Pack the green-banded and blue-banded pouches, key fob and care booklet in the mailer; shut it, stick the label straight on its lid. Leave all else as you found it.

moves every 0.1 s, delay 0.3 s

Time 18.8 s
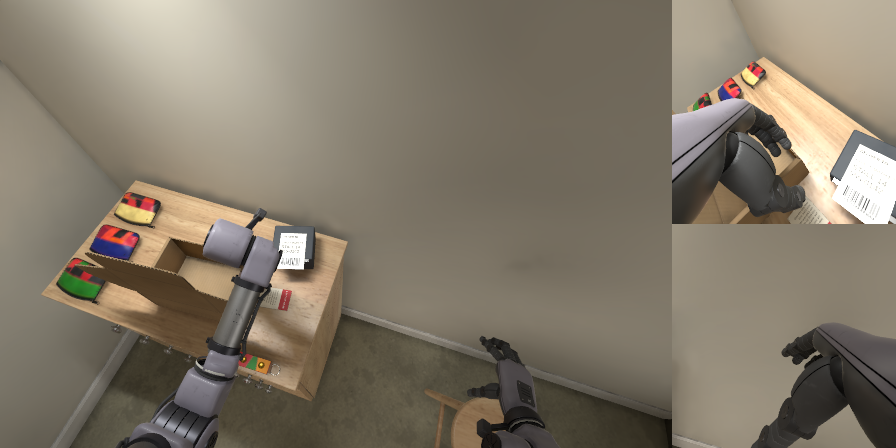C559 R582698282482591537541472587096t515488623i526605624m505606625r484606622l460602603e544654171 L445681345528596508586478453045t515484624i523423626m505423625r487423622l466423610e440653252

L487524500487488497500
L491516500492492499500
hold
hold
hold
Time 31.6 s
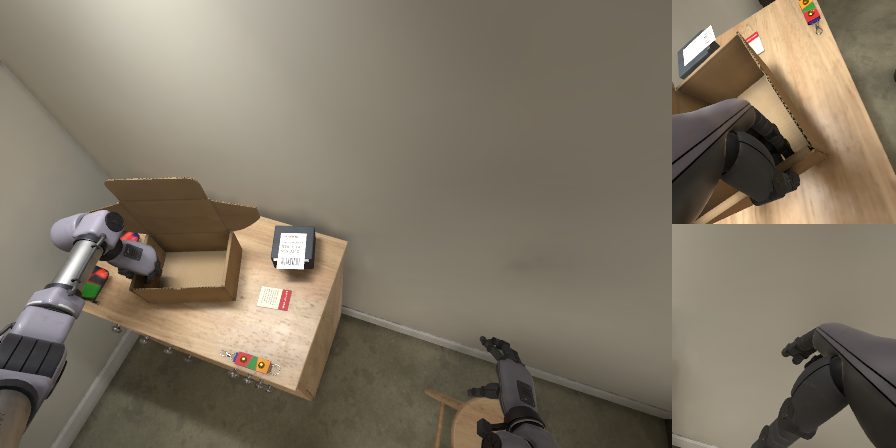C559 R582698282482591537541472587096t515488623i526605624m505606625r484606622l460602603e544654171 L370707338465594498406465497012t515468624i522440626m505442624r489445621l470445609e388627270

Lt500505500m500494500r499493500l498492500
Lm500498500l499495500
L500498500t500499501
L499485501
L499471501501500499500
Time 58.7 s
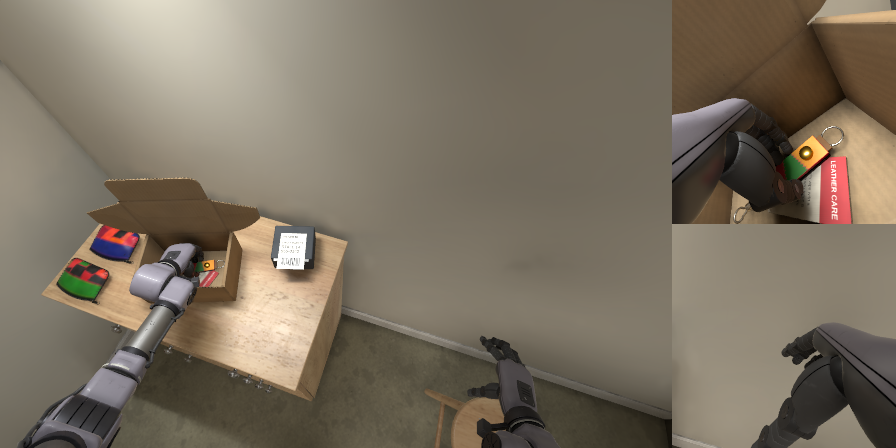C559 R582698282482591537541472587096t515488623i526605624m505606625r484606622l460602603e544654171 L398723355499599511504511401029t515477625i522431625m505435627r488438622l469437610e404646251

Lt500506500i500495500m500496499r500495500l499495500
Lt500508500i501493501m500491499r499491500l498492500
Li500495501m500490499r499490500l498491500
Lt499506500m500494500r499492500l498492500
L500498499i500501500m500498500
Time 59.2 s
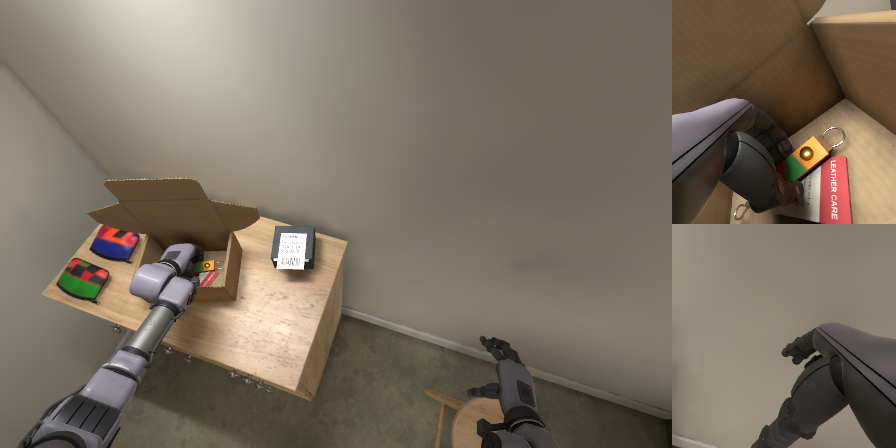C559 R582698282482591537541472587096t515488623i526605624m505606625r484606622l460602603e544654171 L398723355499599511504511401035t516480624i523427625m505432626r488434622l468433610e404646251

L500484499i500502500l500498500
L500467499t500499500
L499454501t500496500
L500450500
L502447500t500497500
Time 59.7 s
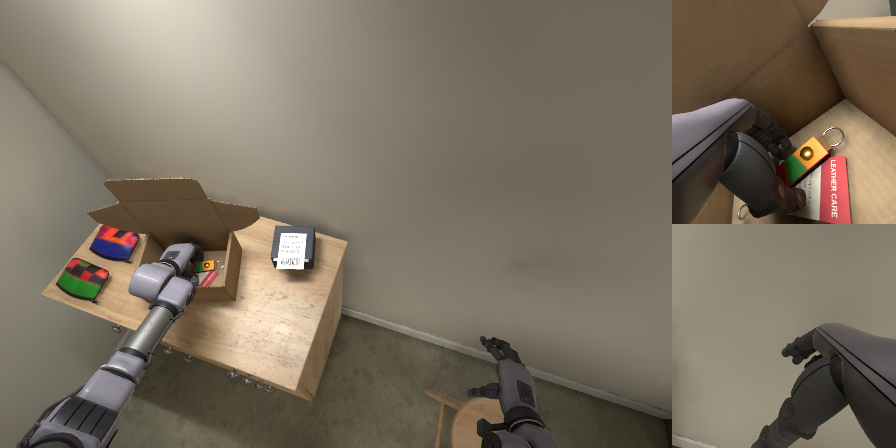C559 R582698281482591537541472587096t515488623i526605624m505606625r484606622l460602603e544654171 L398719354499599511504511401047t515487624i523424626m505424625r487424622l466424610e400645248

L504448497499501501500
L515458486500504504500
L527467475501508507500
L535475467502511509500
L536476467504511510500
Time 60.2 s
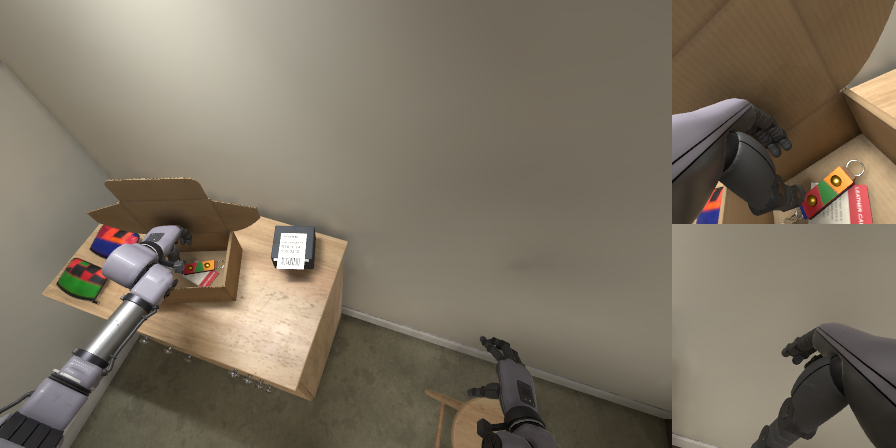C559 R582698282482591537541472587096t515488623i526605624m505606625r484606622l460602603e544654171 L399693353498599511503511401043t515482624i523425626m505424625r487424622l466424610e385636243

L535474471507509512500
L533474478509508512500
L533481486510509512500
L532489490511511511500
L534496485510514509500
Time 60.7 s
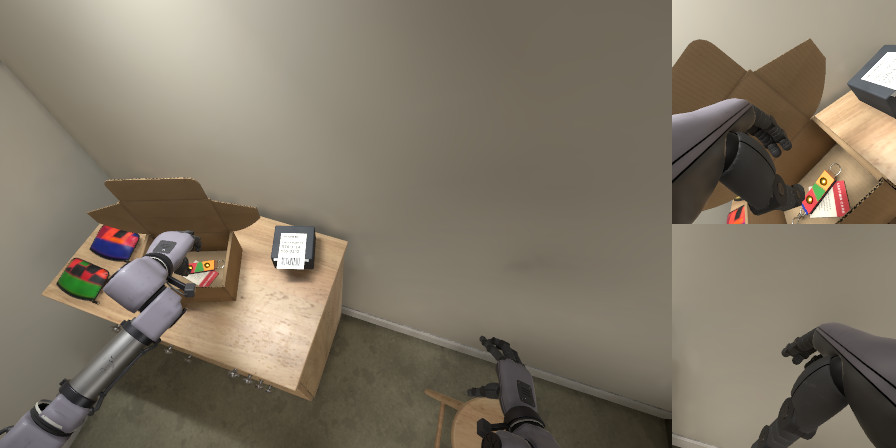C559 R582698281482591537541472587096t515488623i526605624m505606625r484606622l460602603e544654171 L416678338482596521484518403043t515482624i523425626m505424625r487424622l466424610e389641228

L531498476509515506500
L527493465509516504500
L522488460509515503500
L512491472506509502500
hold
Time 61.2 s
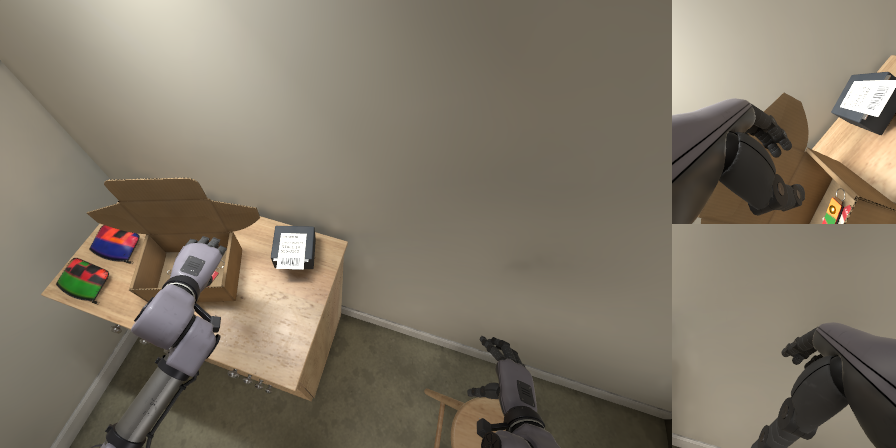C559 R582698282482591537541472587096t515488623i526605624m505606625r484606622l460602603e544654171 L431673331474588540462529412043t515482624i523425626m505424625r487424622l466424610e406649215

L501500500
hold
B500501500
B500507501
B501520503
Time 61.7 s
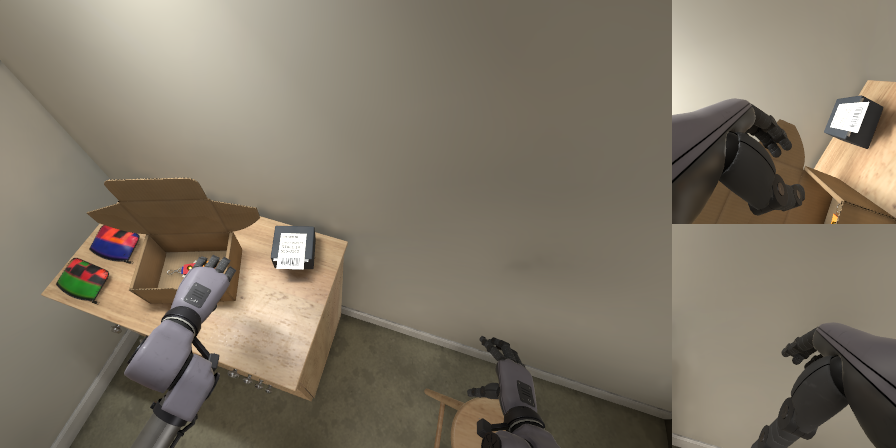C559 R582698282482591537541472587096t515488623i526605624m505606625r484606622l460602603e544654171 L437669320477583551450535421043t515482624i523425626m505424625r487424622l466424610e409646201

B502535505
B503548507
B503557508
B503561508
B503564508
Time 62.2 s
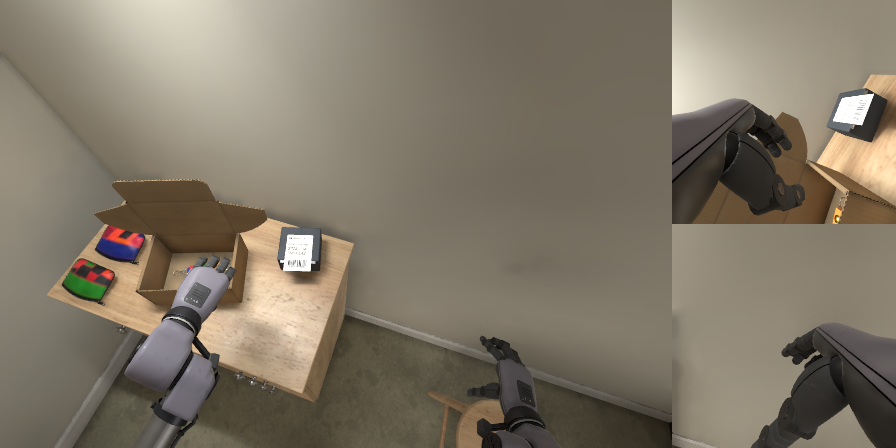C558 R574698281482591537540472587096t515488623i526605624m505606625r484606622l460602603e534654172 L429670319477583551450535421043t515482624i523425626m505424625r487424622l466424610e399646200

B503561508
B503553508
B503543507
B502530504
B501516502
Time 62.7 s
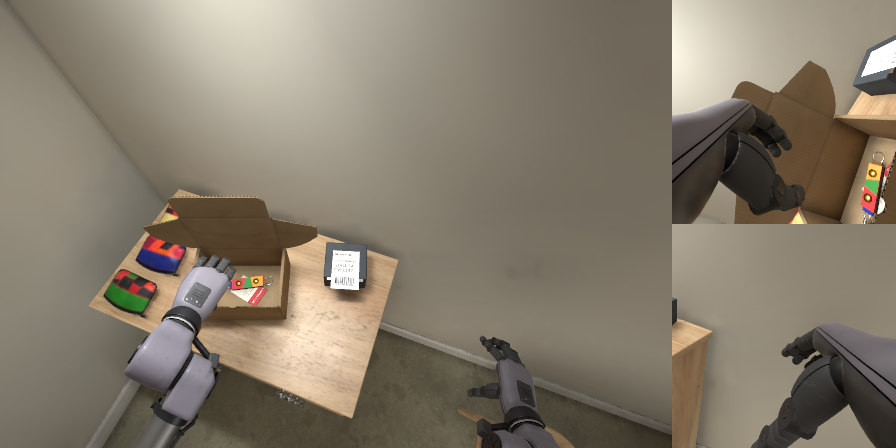C558 R576697280482591537540472587096t515488623i526605624m505606625r484606622l460602603e538653169 L430668317477583551450535421043t515482624i523425626m505424625r487424622l466424610e404645198

hold
hold
hold
hold
hold
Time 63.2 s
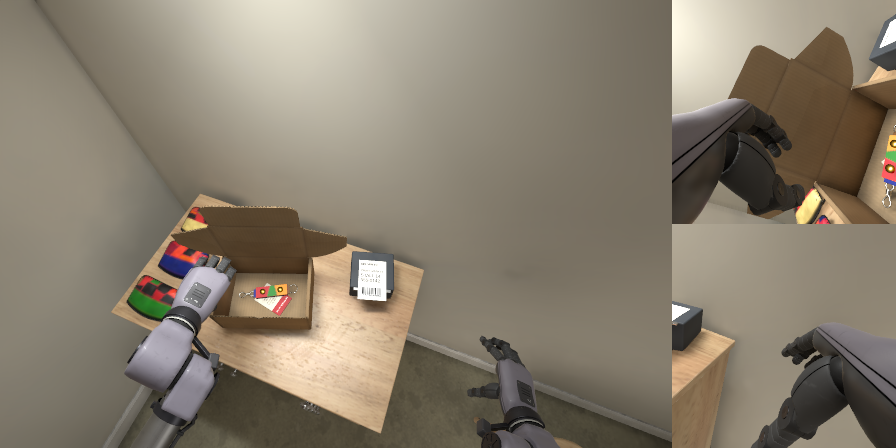C559 R583697276482591538541472587096t515488623i526605624m505606625r484606622l460602603e543653165 L437668315478583551449535421043t515482624i523425626m505424625r487424622l466424610e409645196

Lt500503500i500498500m500498500r500498499l500498500
Lt497518500i501486500m500488501r499487500l499496500
Lt497518501m500486502r499486501
Lt497517500i501486499m500486501r499486500l499497500
Lt498515498i501488499m500485500r499486499l499497500
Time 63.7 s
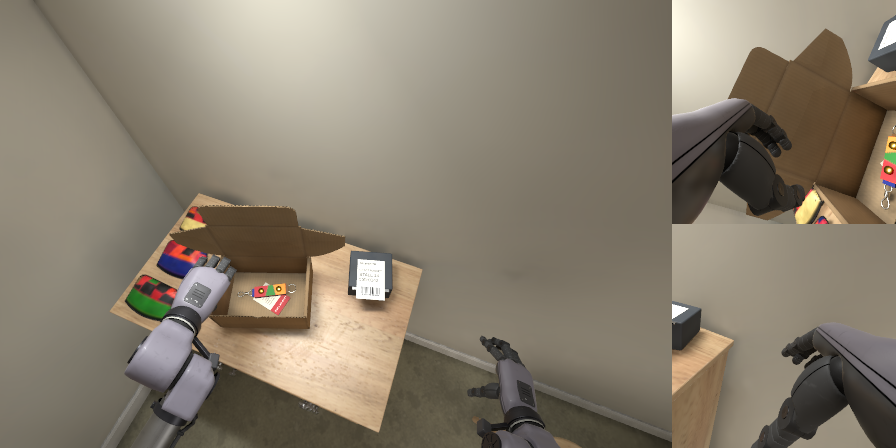C559 R581697278482591538541472587096t515488623i526605624m505606625r484606622l460602603e542653168 L436668317477583551450535421051t514487625i523421626m505421626r486421622l465422610e408645199

Lt498515496m500485499r499486498
Li501494499m500485498r499488498l499497500
Li501495500m500488498r499492499l499497500
Lr499494499l499497500
Lt500501500i500496500r500495500
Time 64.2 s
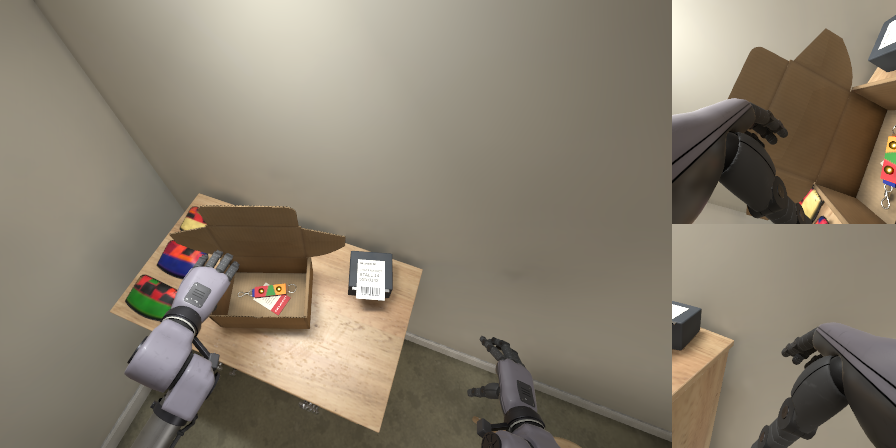C559 R581697278482591538541472587096t515488623i526605624m505606625r484606622l460602603e543653168 L436668317477583551450535421096t511511623i525402625m505398627r484399621l464417610e408645199

Li501494499r500495500l500499500
Li501493498
Li501493497
L497502500499500500500i501495498l500498499
L482511501495499500500
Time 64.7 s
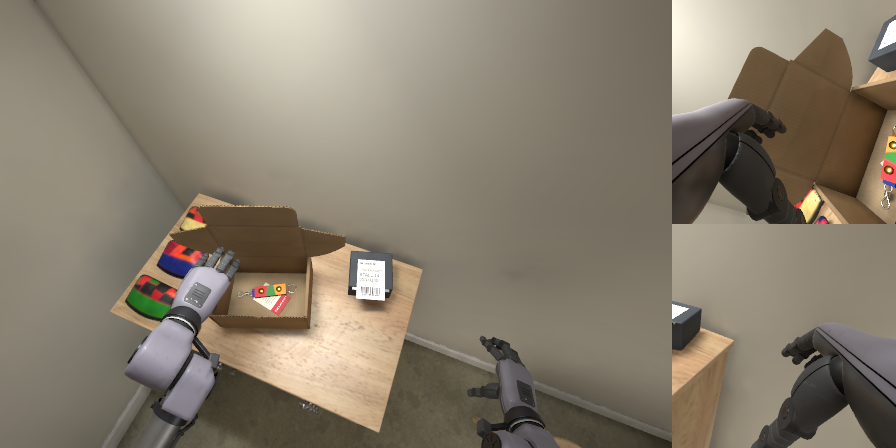C559 R581697278482591538541472587096t515488623i526605624m505606625r484606622l460602603e543653168 L436668317477583551450535421096t510516621i526393624m505389625r483388620l464413610e408645199

L465521502490498500500l499497499
L456528503487498500500l499495499
L456531503486498500500
L459534502486497499500l500499500
L462535501487497498500l501503501
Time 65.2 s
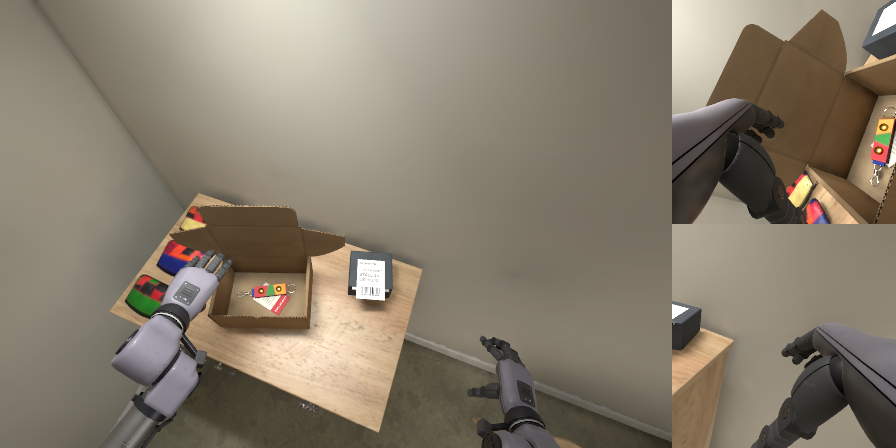C559 R581697278482591538541472587096t515488623i526605624m505606625r484606622l460602603e543653168 L424676318477588541451525417096t510515621i527387621m505389625r483388620l463412609e388636206

L462535502488499498500
L461534503489500497500l500499500
L458531506491500496500
L456527508493500496500l499497499
L453521511496501496500l500501500
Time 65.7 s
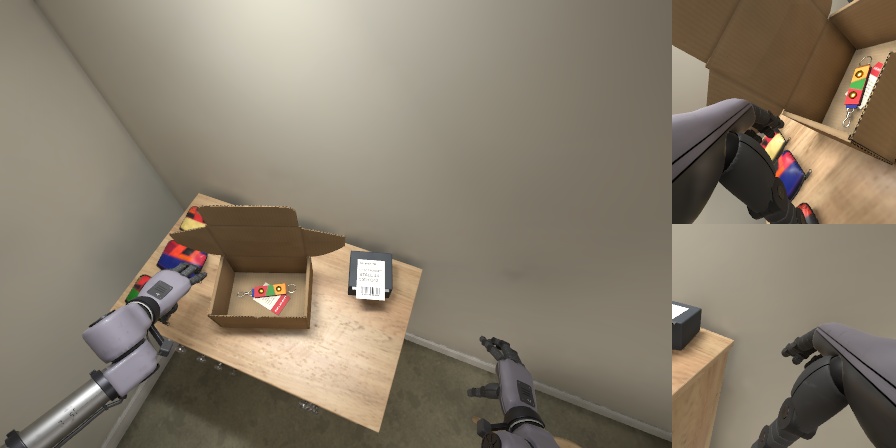C559 R581697278482591538541472587096t515488623i526605624m505606625r484606622l460602603e543653168 L406693318478596520454508412096t510515621i527388622m505389625r483388620l464414610e373624216

L451515513498502496500
L453510513499502497500l500502500
L456507513499501497500l500501500
L468505510
L486501505500500499500
